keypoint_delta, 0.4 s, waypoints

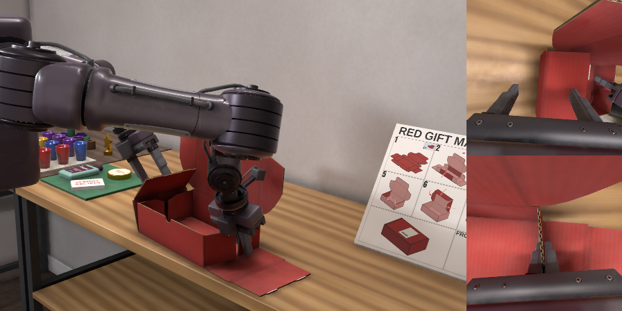R 42 525 1157, 24 92 30, 78 0 -62, 2. L -178 431 1353, 51 85 -13, 60 -46 -66, 85. Base. Camera 543, 1 26 96, 100 -3 0

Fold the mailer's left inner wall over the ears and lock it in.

R498511499507498500500498505 L532529466480518522514488486 B500500500
